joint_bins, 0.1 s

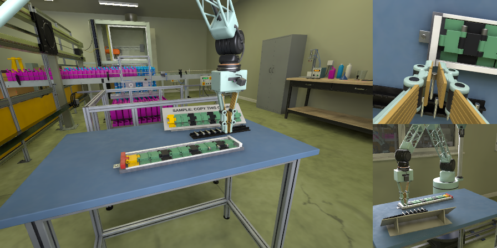R joints 57 38 93 0 47 -57, 487 -693 69, 2 -2 -100, -1 100 -2, 9. Torso joints 27. Camera -152 -304 324, 91 -29 -31, -31 -95 -3

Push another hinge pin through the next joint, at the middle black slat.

129 122 142 128 121 127 1 128
